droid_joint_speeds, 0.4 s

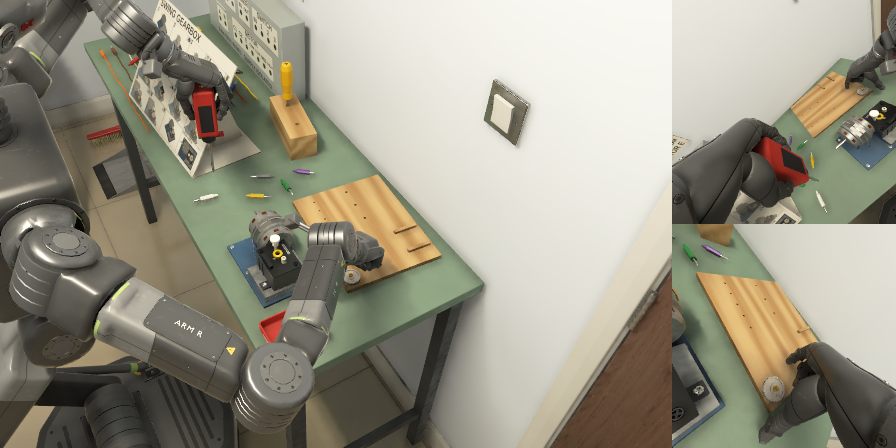R joints 63 51 -74 101 54 -53 29, 523 -200 36, -1 0 -100, 91 42 -1, 68, tips 15 -11 123, 15 101 125, 6 44 74, -10 40 66, -21 39 59. L joints 112 46 -82 135 78 -89 80, 365 113 286, 0 0 -100, -98 17 0, 35, tips 5 -20 123, 22 -69 125, 5 -71 126, -13 -71 122, -27 -67 109. Torso joints 284. Base. Camera 77 -841 992, 37 59 -72, 86 -51 3

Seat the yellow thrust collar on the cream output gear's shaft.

[0.16, 0.11, 0.11, 0.36, 0.19, -0.28, 0.13, 0.54, 0.000, 0.027, 0.001, 0.000, -0.038, 0.000, 0.000, 0.000, 0.000, 0.000, 0.000, 0.000, 0.000, 0.000, 0.000, 0.00, 0.00, 0.00, 0.00, 0.00, 0.00, 0.00, 0.79, 0.000, 0.000, 0.000, 0.000, 0.000, 0.000, 0.000, 0.000, 0.000, 0.000, 0.000, 0.000, 0.000, 0.000, 0.000, -0.001, 0.000, 0.000, 0.000]
